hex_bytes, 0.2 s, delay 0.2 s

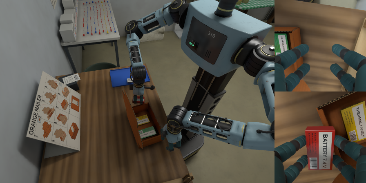R 10 783 601, 0 100 0, -5 0 -100, 36, tips 19 -26 131, 19 26 131, -19 26 131, -19 -26 131. L 153 726 302, 0 100 0, 33 0 -94, 35, tips 19 25 131, 19 -25 131, -19 -25 131, -19 25 131. Base. Camera 897, 0 76 65, 100 0 0

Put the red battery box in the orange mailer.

865A468068058046CBCF2800800800800800800800800800800800800802804801800800800AF8800800800800800800800800800800800800800800800
